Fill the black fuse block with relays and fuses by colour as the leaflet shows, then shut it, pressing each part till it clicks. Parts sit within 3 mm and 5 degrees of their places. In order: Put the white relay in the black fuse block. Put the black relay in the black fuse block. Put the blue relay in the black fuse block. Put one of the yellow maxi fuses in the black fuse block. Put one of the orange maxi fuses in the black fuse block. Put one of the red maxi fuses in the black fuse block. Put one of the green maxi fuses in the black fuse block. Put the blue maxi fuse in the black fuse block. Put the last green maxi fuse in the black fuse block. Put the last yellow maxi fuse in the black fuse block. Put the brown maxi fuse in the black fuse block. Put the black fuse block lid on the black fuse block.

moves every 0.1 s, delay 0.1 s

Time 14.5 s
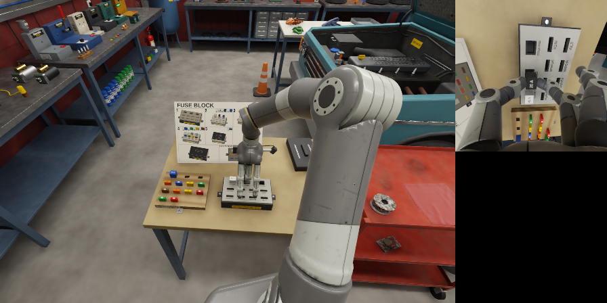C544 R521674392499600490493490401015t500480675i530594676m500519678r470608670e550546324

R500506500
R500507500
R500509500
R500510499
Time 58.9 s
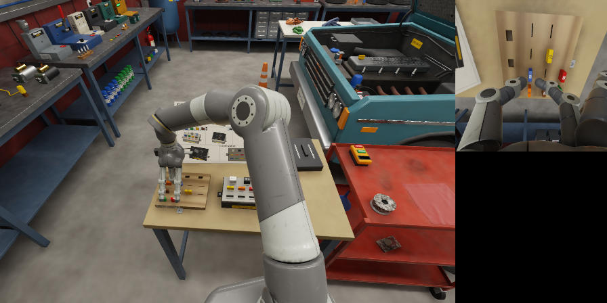C544 R446679393501600497493497400014t500480676i530624657m500518678r470624658e515565343

R500513499e503506505
hold
hold
R500500500
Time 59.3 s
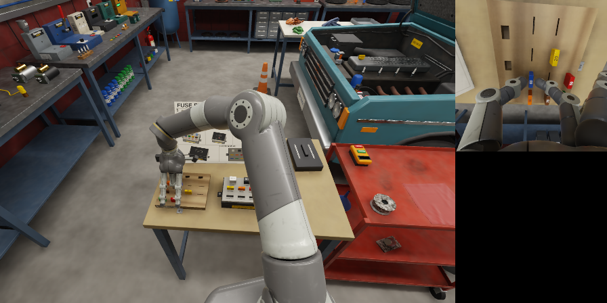C544 R446684393500600498493498400014t500480676i530624657m500518678r470624658e515566344

hold
Rt500505500m500496500
hold
Rt500505500m500496500
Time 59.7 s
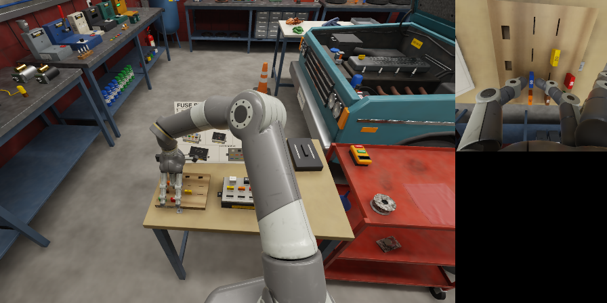C544 R446684393500600498493498400013t500481676i530624657m500517678r470624658e515566344

Rt500505500m500495500
Rt500501500m500499500
Rt500508496i500498501m500487494r500499501
Rt500516492i500495504m500475487r500496504
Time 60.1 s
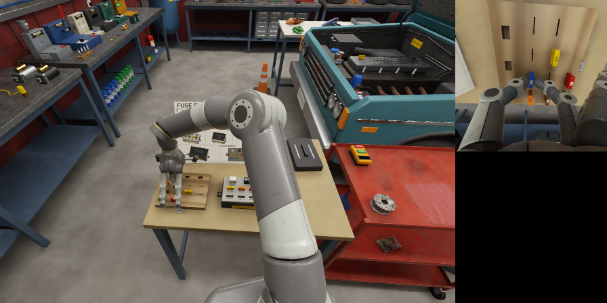C544 R446684393500600498493498400006t500485676i530624657m500514679r470624658e515566344

Rt500521489i500493506m500467482r500492507
R500495500i500492506m500468483r500491507
R500487500t500520490i500492506r500492506
R504477499i500492506r500492506
